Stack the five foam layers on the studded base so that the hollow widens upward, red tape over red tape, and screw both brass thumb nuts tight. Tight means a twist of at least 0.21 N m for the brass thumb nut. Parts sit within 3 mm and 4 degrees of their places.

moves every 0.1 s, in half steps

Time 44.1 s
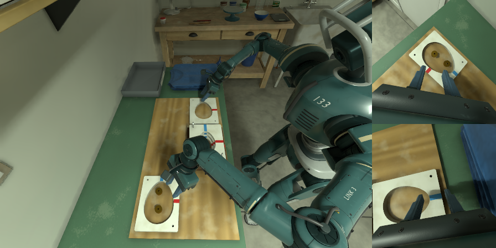C550 R517675451449586502503499600052e605616494 L479653301458588480455499589041e556598259

L466510407496550512500
L469512417496550512500
L473510431498548512500
L480508451498538510500
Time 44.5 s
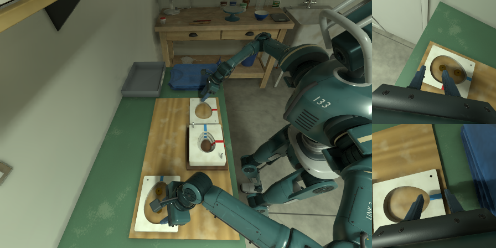C550 R517675451449586502503499600052e605616494 L473655283446584495489499599041e566602247

L487504467498526508500
L495502486500514504500
L498500496500506500500
L500500500500502500500
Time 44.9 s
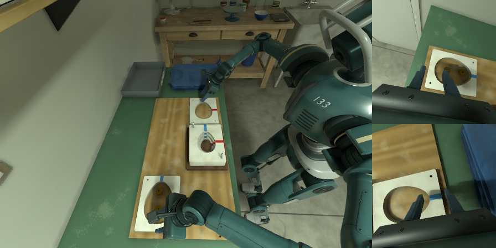C550 R517675451449586502503499600052e605616494 L471655279442582501502500600041e569603244

hold
hold
R500508500
R500516500
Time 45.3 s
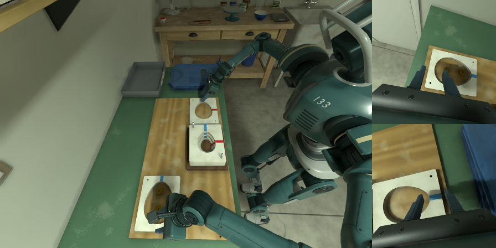C550 R517675451449586502503499600052e605616494 L471655279442582502502500600041e569603244

R500524500
R500526500
R500522500
R500514500
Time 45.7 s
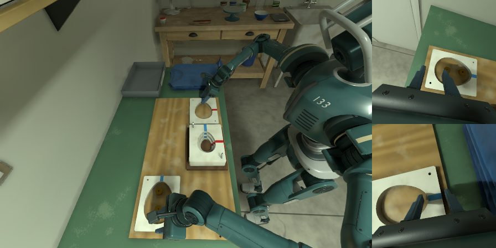C550 R517680451449586502503499600052e604618494 L471655279442582502502500600041e569603244

R500508500
hold
hold
R500500500500500500474
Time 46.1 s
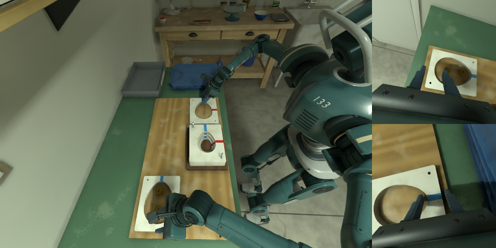C550 R517682451449586502503499600052e604618494 L471655279442582502502500600041e569603244

hold
hold
hold
hold
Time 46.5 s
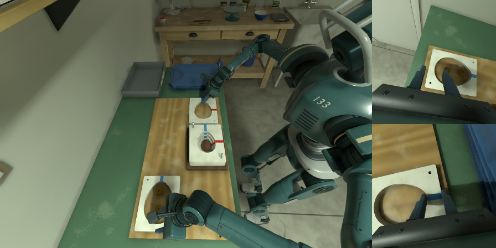C550 R517682451449586502503499600036e604618494 L471655279442582502502500600041e569603244

hold
R500494500
R500486500
R500468498
R500452494
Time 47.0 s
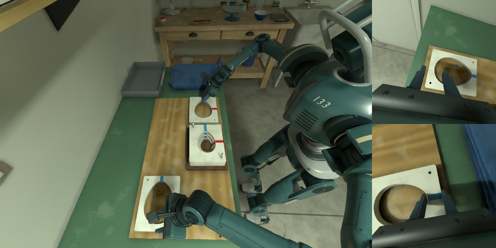C550 R517678451449586502503499600036e605617494 L471655279442582502502500600041e569603244

R501432486
R499418476
R498412460
R498418444
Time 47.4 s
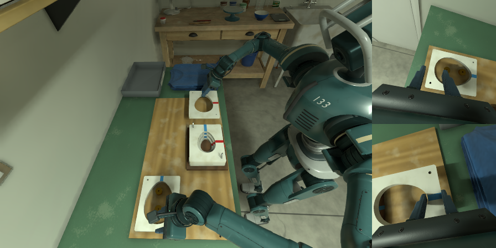C550 R517662446449586502503499600036e602615494 L471655279442582502502500600041e569603244

R497430426500498500500
R498442416e425508471
R498454406e412508458
R498466400e406508450
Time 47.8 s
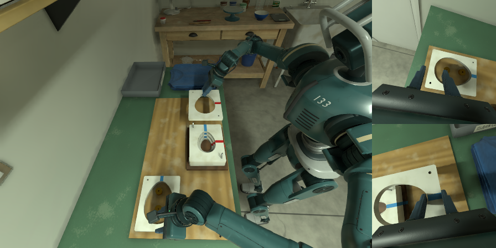C550 R517650431449586502502500600036e587617488 L471655279442582502502500600041e569603244

R498480398
R498488394
R498498394500498500500
R498508396
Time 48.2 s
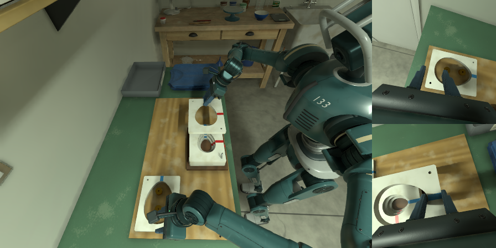C550 R516646406449586502502499600036e567620474 L471655279442582501502500600041e569603244

R500518406
R501524420
R500526444
R500526464
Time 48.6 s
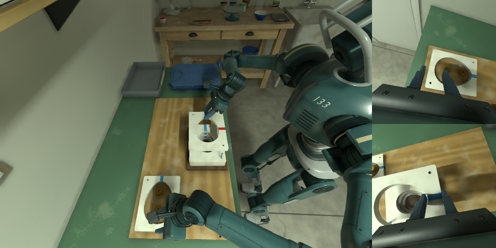C550 R516650388449586502502499600036e556623459 L471655278442582501502500600041e569603244

R501522484
R500516494
R500510500
hold
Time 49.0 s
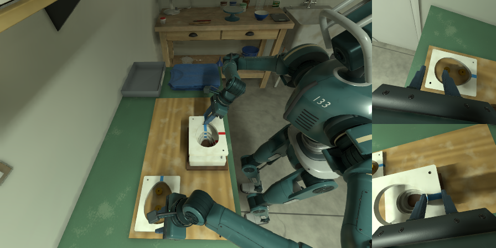C550 R516654386449586501502499600036e556625458 L471655279442582502502500600041e569603244

hold
R500500500
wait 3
R500502500
R500504500
R500508502
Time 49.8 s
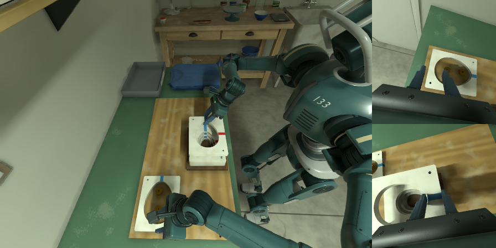C550 R516655386449586501501499600036e556625458 L471655279442582502502500600041e569603244

R500512502
R500514500
R500518500
R500520500
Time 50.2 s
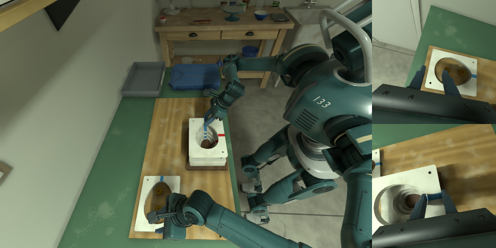C550 R516658387449586501501499600036e557627458 L471655279442582502502500600041e569603244

R500522500
R500520500
R500514500
R500510500
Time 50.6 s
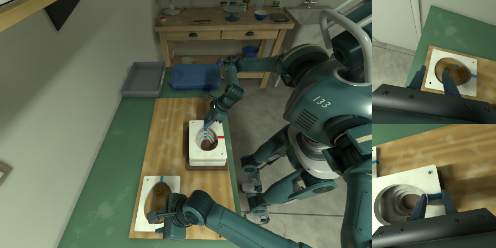C550 R516662387449586501501499600036e558629459 L471655279442582502502500600041e569603244

hold
hold
hold
R500504500
R500512500
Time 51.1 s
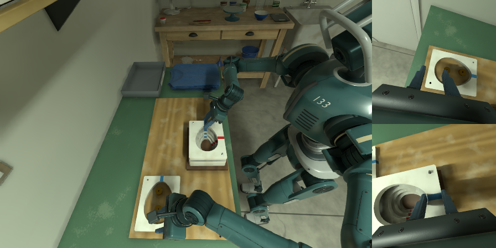C550 R516663387449586501501499600036e558629459 L471655279442582502502500600041e569603244

R500518500
R500520500
R500516500
R500510500
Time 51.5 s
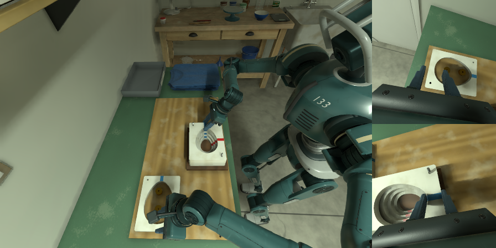C550 R516666387449586502501499600036e559631459 L471655279442582502502500600041e569603244

hold
hold
hold
R500500500500500500514
R500500500500500500513
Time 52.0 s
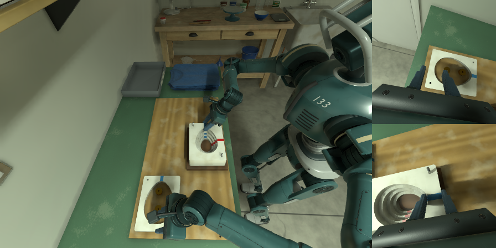C550 R516667387449586501501499600039e559631459 L471655279442582502502500600041e569603244

hold
hold
R500496500 L496506500
R500492500 L492516500
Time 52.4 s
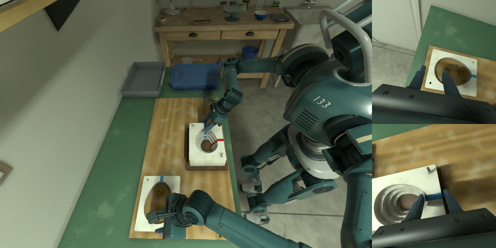C550 R516667387449586502502499600049e559631459 L471656279442582502502500600041e569603244

R500482500 L486534501
R498470502e494478502 L476556501
R496456510 L472566501
R489448526500500502500 L474564501500500502500
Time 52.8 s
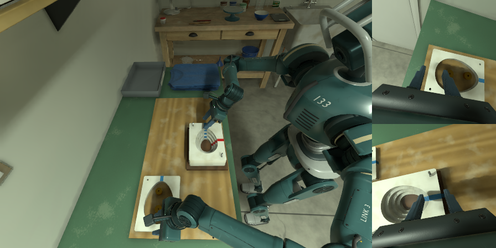C550 R515660387449586501501499600049e558627460 L466666279443582502502500600041e565607247

R482448545500500502495 L482552501
R473452565500500502500 L492534500
R469464579500500502500 L496516500
R464478591500500504500 L498508500
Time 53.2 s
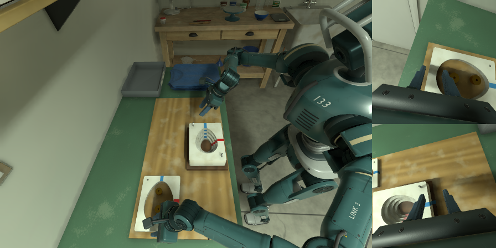C550 R510650400447585501501499600044e563622469 L463674279442581501502500600041e563611250

R460490596500502504500
R460498598500502504500
R460504598500500504500
R462512596500500504500
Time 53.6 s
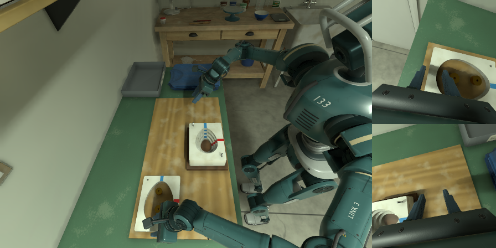C550 R503649419445584501502500600044e576620481 L463675279442581501502500600041e563611250

R464518589
R471524577500502504500
R478522557
R487518535
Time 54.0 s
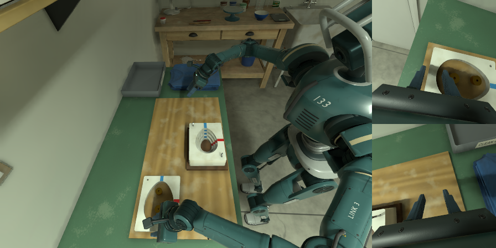C550 R496654438443582501503500600044e584620486 L463675279442581501502500600041e563611250

R493512516500500502500
R498506506
hold
hold
hold
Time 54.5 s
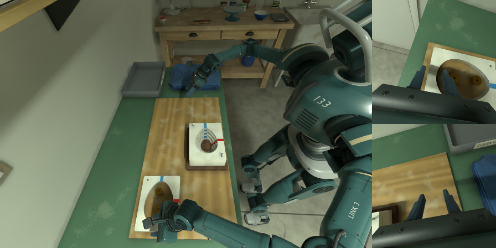C550 R495655440443582501503500600044e585620487 L463675279442581501502500600041e563611250

hold
R500500498
hold
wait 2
L500508500
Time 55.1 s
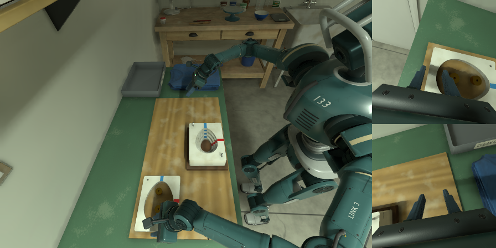C550 R495655440443582501503500600044e585620487 L463675279442581501502500600041e563611250

L502516500
L502524500
L500528500
L500522500
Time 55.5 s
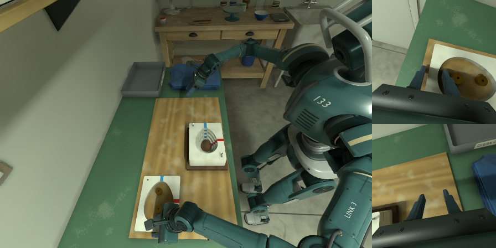C550 R495655440443582501503500600044e585620487 L463680279442581501502500600041e562613251

L500514500
L500508500
hold
hold
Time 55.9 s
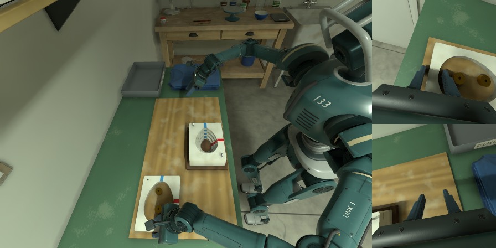C550 R495655440443582501503500600044e585620487 L463681279442581501502500600041e562614251

L500498500500500500473
hold
L500500500
hold
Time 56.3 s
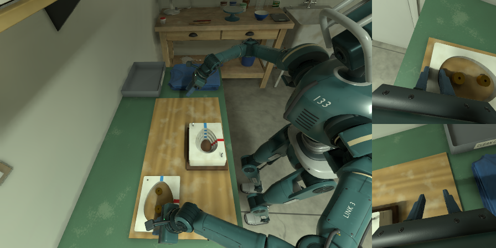C550 R495655440443582501503500600044e585620487 L463681279442581501502500600025e562614251

hold
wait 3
L500494500
L500486500
L504468504e506480492
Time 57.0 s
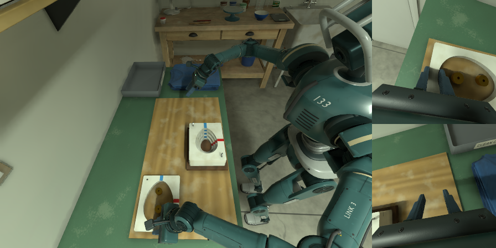C550 R495655440443582501503500600044e585620487 L463680279442581501502500600024e562613251

Re500494502 L509450512e506472492
L523436529e511468486
L534432543
L548438560
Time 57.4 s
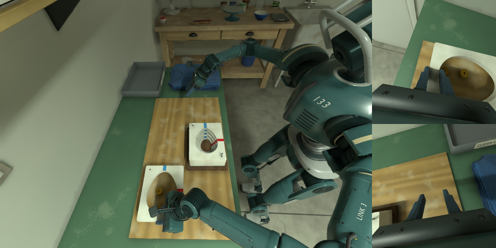C550 R495655440443582502503500600044e585619487 L469666286442581501502500600024e565607248

L557446570
L565458581
L567466583
L567474585
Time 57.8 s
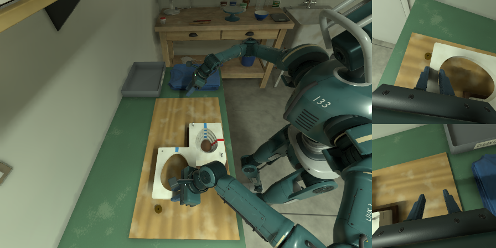C550 R495655440443582501503500600044e585619487 L483657303441581501502500600024e566603247

L568478587e485482513
L570482587e477484523
L569484585e471488531
L568486587e466488537
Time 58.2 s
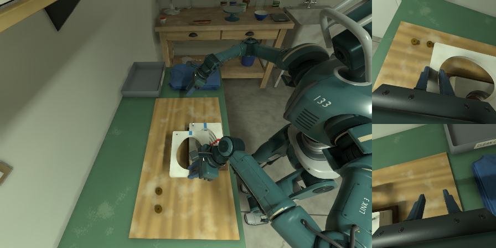C550 R495655440443582501503500600044e585619487 L498653321442581501502500600024e562600251

L569488585e462484546
L567492583e460492550
L561496575e462494552
L546502558
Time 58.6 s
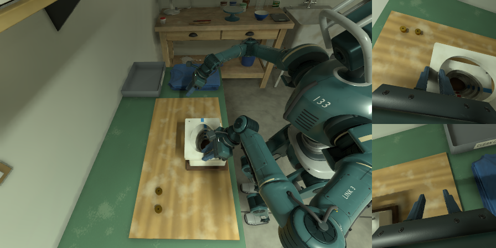C550 R495655440443582502503500600044e585619487 L512652338442581502502500600024e554598261

L532506541
L517510521
L506512506
L500510502
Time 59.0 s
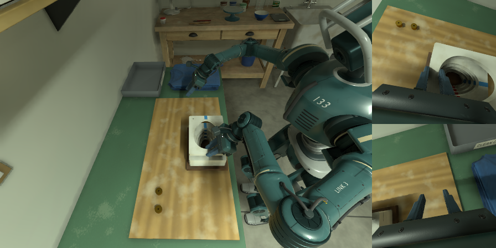C550 R495655440443582501503500600044e585619487 L515654342442581502502500600024e551599266

L500506500
L500502500
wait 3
L500502500
L500504500
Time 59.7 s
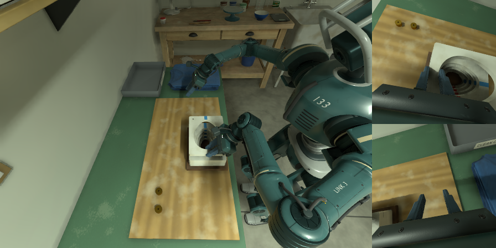C550 R495655440443582501503500600044e585619487 L515654342442581502502500600024e550599266

L500506500
L500510500
L500514500
L500516500
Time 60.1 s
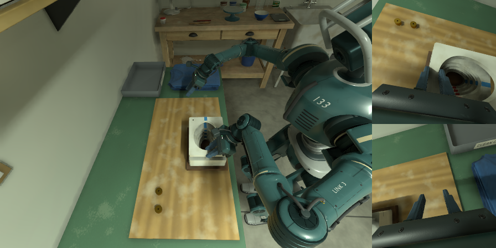C550 R495655440443582501503500600044e585619487 L515656342442581502502500600024e550601266

L500520500
L500522500
L500520500
L500520500
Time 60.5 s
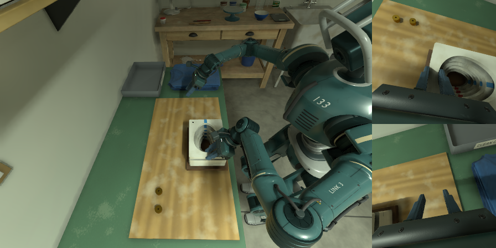C550 R495655440443582501503500600044e585619487 L515661342442581502502500600024e550603267

L500518500
L500512500
L500506500
L500504500
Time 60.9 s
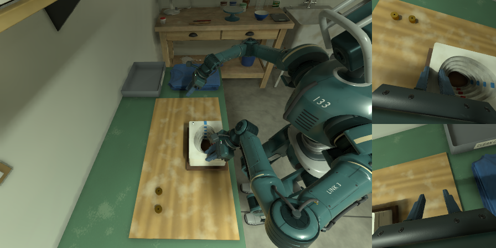C550 R495655440443582501503500600044e585619487 L515663342442581502502500600024e550605267

hold
hold
L500500500500500500514
L500500500500500500513
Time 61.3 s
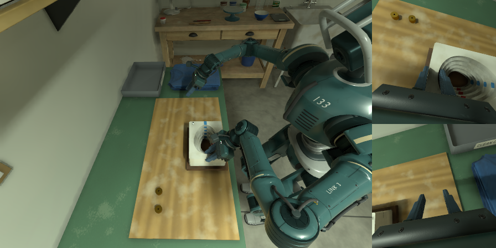C550 R495655440443582501503500600044e585619487 L515664342442581502502500600032e550605267

hold
hold
L500498500
L500492500
L498482498
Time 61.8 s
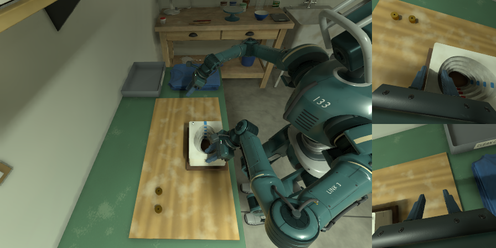C550 R495655440443582501503500600044e585619487 L515663342442581502502500600037e550605267

L498470498
L488462494e506472490
L475460487
L455468474500500500507
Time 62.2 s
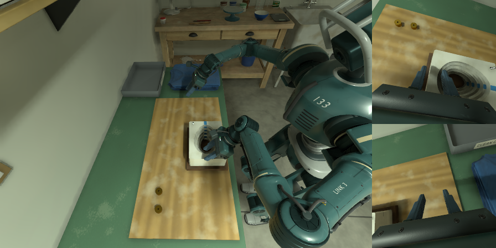C550 R495655440443582501503500600044e585619487 L512656340442581502502500600037e551600265

L437484463
L424500455
L416518450
L414528450e506512490
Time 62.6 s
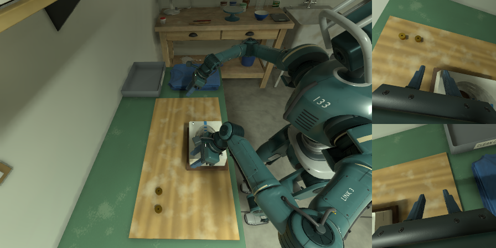C550 R495655440443582501503500600044e585619487 L497655331442581502502500600044e554601260

L414536450e504514492
L416538450e500518498
L418542451e496522504
L420544453e490522512
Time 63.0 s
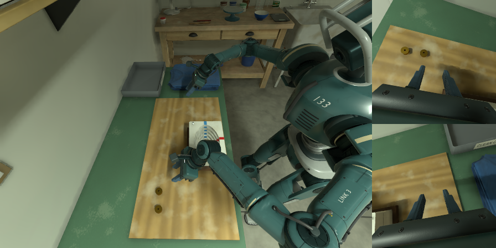C550 R495655440443582501503500600044e585619487 L479663321442581502502500600044e554605260

L424544457
L435538463
L451534472
L469526485
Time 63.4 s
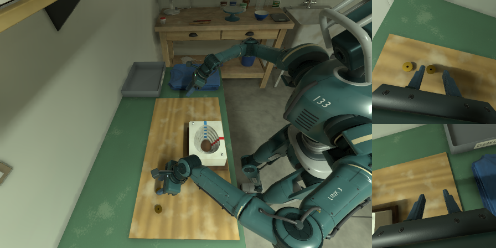C550 R495655440443582502503500600044e585619487 L465671313442581502502500600044e552609264

L486520493
L496510498
L500506500
hold
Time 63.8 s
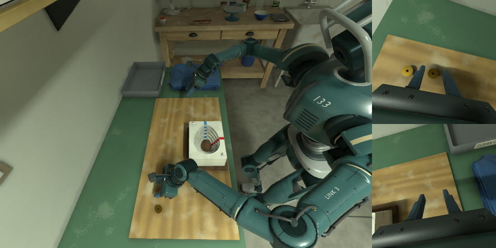C550 R495655440443582501503500600044e585619487 L463674312442581502502500600044e551611265

L500502502
hold
hold
hold
L500504500
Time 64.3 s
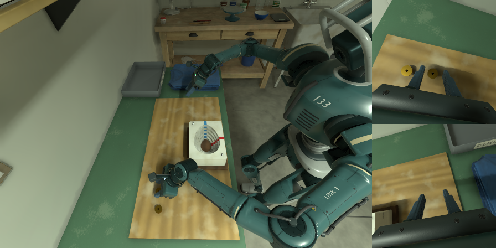C550 R495655440443582501503500600044e585619487 L463674312442581502502500600044e551611265

L500508500
L500516500
L500522500
L500524500
